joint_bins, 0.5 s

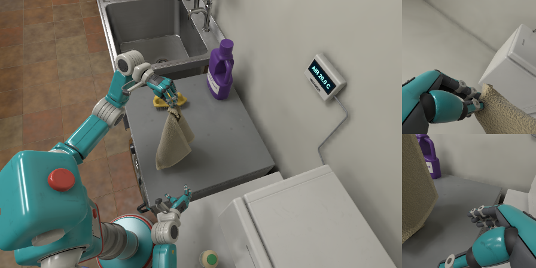R joints 74 48 -80 123 44 -40 101, 348 13 136, -7 76 -64, 100 9 0, 61, tips 10 -5 82, 14 67 83, 2 67 83, -8 67 81, -18 66 69. L joints 85 44 -11 77 99 -86 -23, 392 190 389, 38 -55 -74, -43 61 -67, 0, tips 10 -26 83, 15 -35 83, 4 -33 84, -8 -28 80, -17 -30 72. Torso joints 368. Camera 301 -180 906, 23 43 -87, 94 -34 8

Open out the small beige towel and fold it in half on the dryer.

150 122 104 93 175 162 82 247 128 128 128 128 128 128 128 128 128 128 128 128 128 128 128 139 115 132 102 159 98 107 0 128 128 128 128 128 128 128 128 128 128 128 128 128 128 128 128
